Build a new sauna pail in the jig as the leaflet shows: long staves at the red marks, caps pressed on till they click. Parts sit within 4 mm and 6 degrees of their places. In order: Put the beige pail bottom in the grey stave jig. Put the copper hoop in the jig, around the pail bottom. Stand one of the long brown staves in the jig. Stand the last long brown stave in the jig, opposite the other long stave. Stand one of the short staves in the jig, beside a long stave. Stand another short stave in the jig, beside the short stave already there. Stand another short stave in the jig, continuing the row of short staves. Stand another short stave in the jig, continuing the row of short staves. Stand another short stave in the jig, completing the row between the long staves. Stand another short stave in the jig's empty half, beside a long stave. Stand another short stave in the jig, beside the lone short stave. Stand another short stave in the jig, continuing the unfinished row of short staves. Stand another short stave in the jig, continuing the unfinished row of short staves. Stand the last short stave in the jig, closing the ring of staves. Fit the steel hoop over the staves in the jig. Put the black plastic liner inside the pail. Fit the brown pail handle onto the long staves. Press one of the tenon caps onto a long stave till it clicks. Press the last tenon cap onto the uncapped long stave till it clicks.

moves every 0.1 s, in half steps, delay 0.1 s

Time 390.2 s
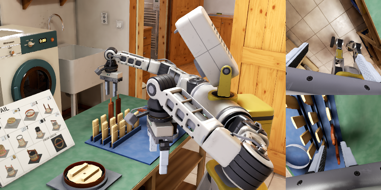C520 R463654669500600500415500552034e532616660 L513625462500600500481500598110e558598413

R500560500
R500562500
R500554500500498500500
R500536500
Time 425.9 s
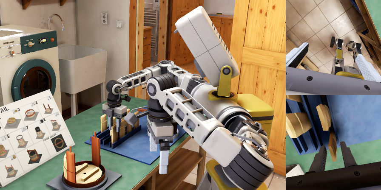C520 R470683625500600500585500448033e532615660 L514625462500600500481500598110e559598413

hold
hold
R500496500
R500478500
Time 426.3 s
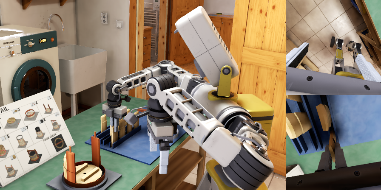C520 R470683625500600500585500448009e532615660 L514625462500600500481500598110e559598413

R498456500
R497436497500494498500
R492428490500484498500
R477450470500454500500e471474485
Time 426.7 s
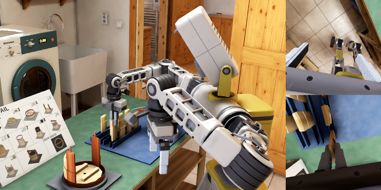C520 R470674625500600500586500449009e533614660 L514625462500600500481500598110e559598413

R461482447500422500500
R452498437500406500500
R450502434500402500500
R450500434500402502500
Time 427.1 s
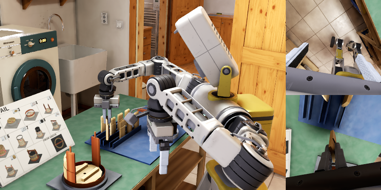C520 R461668614501600500600499507009e523608655 L513625462500600500481500598110e558598413

R450500434500402500500
R451500432498400500500e441488447
R451502432498400500500e446486444
R450500434500400502500
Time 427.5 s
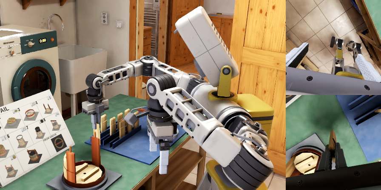C520 R452668601501600500575499566009e509606644 L514625462500600500481500598110e558598413

R450500434500400502500
R450500434500400500500
R450500434500402500500
R450500434498402501500
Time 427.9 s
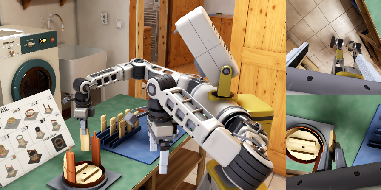C520 R439668585501600501501499600009e498605630 L514625462500600500481500598110e558598413

R450500434498400501500
R452500437500402502500
R455500440500410502500
R466500455500430502500
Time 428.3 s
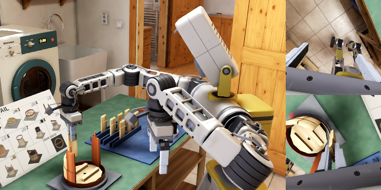C520 R429668571501600500434500575009e489608612 L514625462500600500481500598110e558598413

R477500470500452502500
R487500487500476502500
R497500495500492500500
R500500500
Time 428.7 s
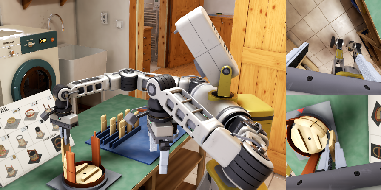C520 R424668565500600500415500553009e487610602 L514625462500600500481500598110e558598413

hold
R502500499
R516502492
R528506486
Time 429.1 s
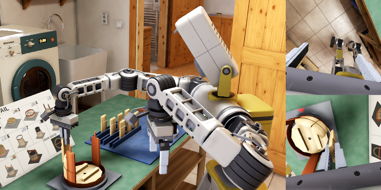C520 R425668565500600500415500552009e487610601 L514625462500600500481500598110e558598413

R526512488
R516518492
R507524496
R500526500
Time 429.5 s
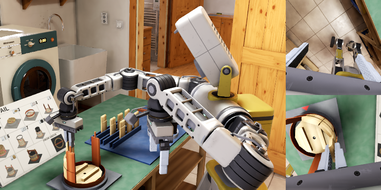C520 R430670562500600500415500552009e487610605 L514625462500600500481500598110e558598413

R497520503
R498514501
R498514501
R500520500
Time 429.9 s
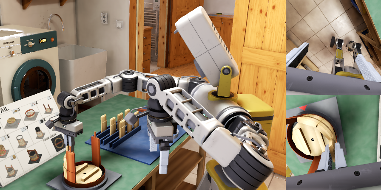C520 R429675562500600500415500552009e487612605 L514625462500600500481500598110e558598413

R500526500e499502496
R500528498502500500500e501506496
R500522498e500508498
R502516500
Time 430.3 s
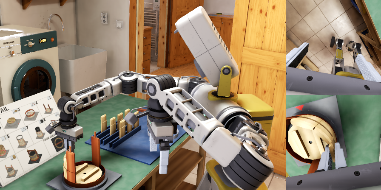C520 R429681562500600500415500552009e487614604 L514625462500600500481500598110e558598413

R500506500
R500502500
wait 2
R500502500500500500517
hold
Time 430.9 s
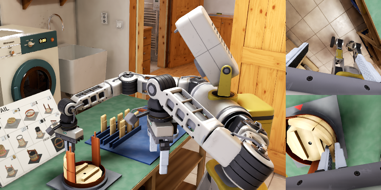C520 R430682562500600501415500552009e487615604 L514625462500600500481500598110e559598413

hold
hold
R500488500
R500464500
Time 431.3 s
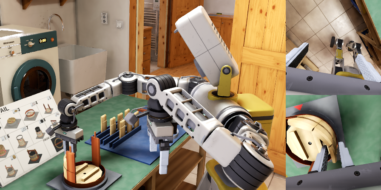C520 R429682562500600501415500552026e487615604 L514625462500600500481500598110e559598413

R503450513500514500500
R511452540500538500500
R516466570500566500503
R523484592500588500500
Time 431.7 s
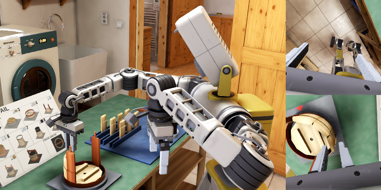C520 R430673566500600501422499563026e488610609 L514625462500600500481500598110e559598413

R528496604498600500500
R529500608498604500500
R527500608500606500500
R528500606500606498500
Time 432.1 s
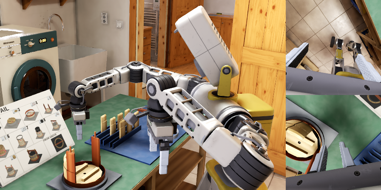C520 R436671588500600500482500598029e496608627 L514625462500600500481500598110e559598413

R528500606500604498500e549492561
R528502606500604500503
R528500606500606500500
R529500608500606498500
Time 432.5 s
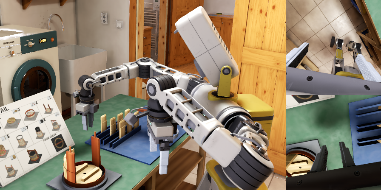C520 R442671611499600500558501582032e507607642 L514625462500600500481500598110e559598413

R528500606500604498500
R528500606502604500500
R528500606502604500500
R526498603500600500503
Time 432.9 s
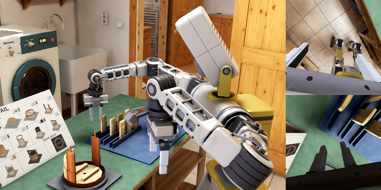C520 R448671634500600500599500516032e518610652 L514625462500600500481500598110e559598413

R522498588500586500500
R517500564500564500500
R509502537500538500500
R504500515500516498500
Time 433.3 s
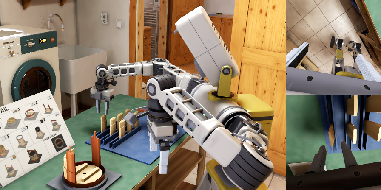C520 R453671653499600500589500454035e525612656 L514625462500600500481500598110e559598413

R501500504
hold
hold
R499522498
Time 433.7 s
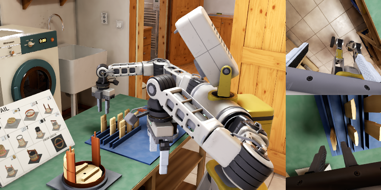C520 R454671655500600500585500448035e526612657 L514625462500600500481500598110e559598413

R499544498
R500554500e495504497
R500550500e495502497
R498528500500498502500
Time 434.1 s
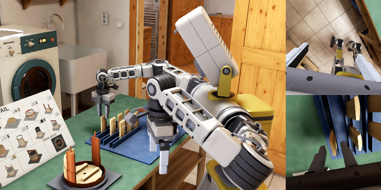C520 R454679655501600500586499448035e525613656 L513625462500600500481500598110e558598413

R500510500500498500465
hold
R500500500
hold
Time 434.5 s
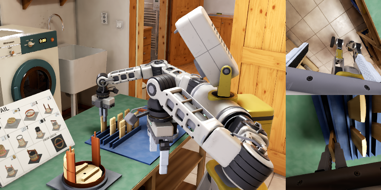C520 R454683655500600500586500449009e524613656 L514625462500600500481500598110e558598413

R500496500
R500480500
R500460500
R499438496500498500500
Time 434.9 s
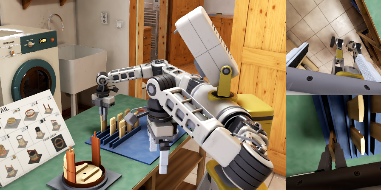C520 R454681655500600500586500449009e524613656 L513625462500600500481500598110e559598413

R497428487500490500500
R490450456500460500500
R482478423500428500500
R474494403502412500500
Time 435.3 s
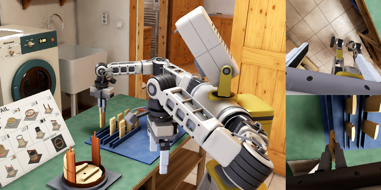C520 R453668650500600500592500461009e525611656 L514625462500600500481500598110e558598413

R475500399500408500500e458482471
R476502397500406500500e455482466
R476500397500404500500
R476500397500404500500
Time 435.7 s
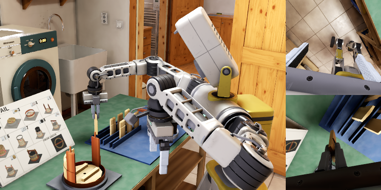C520 R447668626500600501593500537009e516607650 L514625462500600500481500598110e558598413

R476500397498406500500
R476500397498406500500
R475500399500406500500
R475500399500404500500
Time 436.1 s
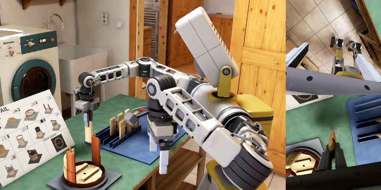C520 R441668604500600500546500589009e505606640 L514625462500600500481500598110e558598413

R475500399500406500500
R475500401500410502500e459496432
R477500408500416502500e463494431
R484500430500434500500e476498447
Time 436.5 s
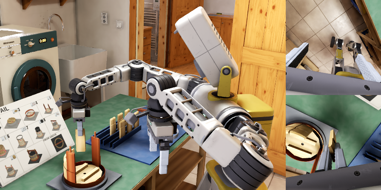C520 R436668582500600501479499598009e495606626 L513625462500600500481500598110e558598413

R489500454500456500500e484504463
R493500478498478500500
R498500493500492500500
hold
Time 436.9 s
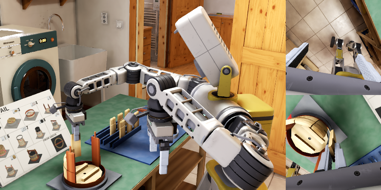C520 R434668573500600500452500588009e491606617 L514625462500600500481500598110e558598413

hold
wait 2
R501500502
hold
hold
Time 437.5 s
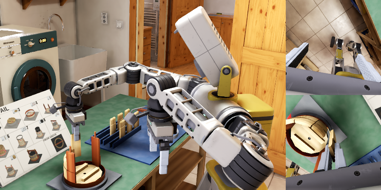C520 R434668573500600501452499588009e491606617 L514625462500600500481500598110e558598413

hold
R508502485
R515506473
R514512475
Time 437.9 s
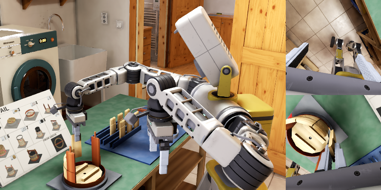C520 R435668572500600501452499588009e491606617 L514625462500600500481500598110e558598413

R508518485498500500500
R503524495
R500526498
R500520502
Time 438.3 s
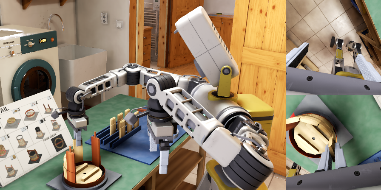C520 R436672569500600500452500588009e491608616 L514625462500600500481500598110e558598413

R497514503
R499514504
R500520500
R500526500
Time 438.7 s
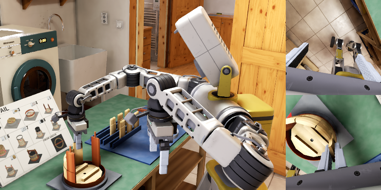C520 R436676569500600500452500588009e490610616 L514625462500600500481500598110e558598413

R500528498
R500522500
R500516500
hold
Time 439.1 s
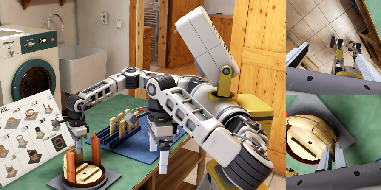C520 R436681569500600500452500588009e490612615 L514625462500600500481500598110e558598413

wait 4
R500500498
hold
hold
hold
R500500500500500500517
hold
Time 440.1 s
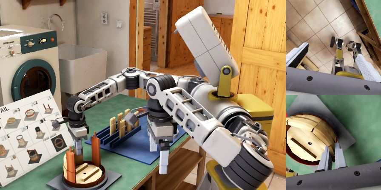C520 R436682569500600500452500588009e490613615 L514625462500600500481500598110e558598413

hold
hold
R500488500
R500466500
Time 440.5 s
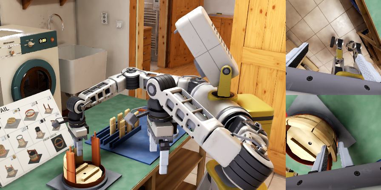C520 R436682569500600500452500588026e490613615 L514625462500600500481500598110e558598413

R502444509500498500500
R510432525500496500500
R521442557500490500503
R535472595500482500500
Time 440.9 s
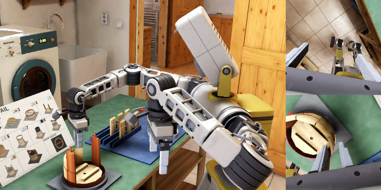C520 R437673570500600500451500587026e492608618 L514625462500600500481500598110e559598413

R545498620500476500500
R549508627500476498500
R549508627500476498500e572506585
R547508627500476498500
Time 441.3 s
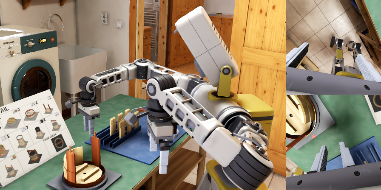C520 R446668595499600500438500578029e504608639 L514625462500600500481500598110e559598413

R547508627500476500504
R549508627500474500500
R548508625500476498500
R547508620500476498500
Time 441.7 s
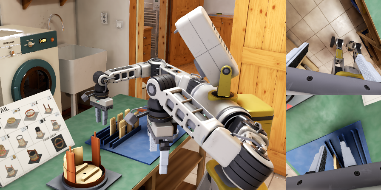C520 R457670622499600499424500565033e522611654 L514625462500600500481500598110e559598413

R539506602500480500500
R529504577502486500500
R518504545502490499500
R508502518
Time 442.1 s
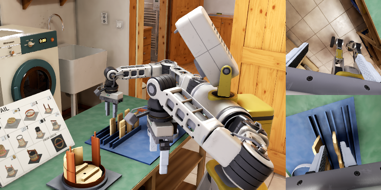C520 R465671645499600499415500553033e536615661 L514625462500600500481500598110e559598413

hold
hold
R498522500
R498542500
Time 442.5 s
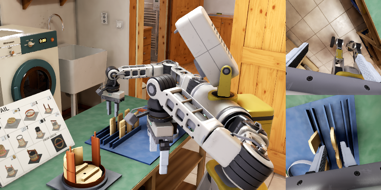C520 R466672647500600500414500551033e537615661 L514625462500600500481500598110e559598413

R500552500
R500548500
R500528500
R500510500500500500467
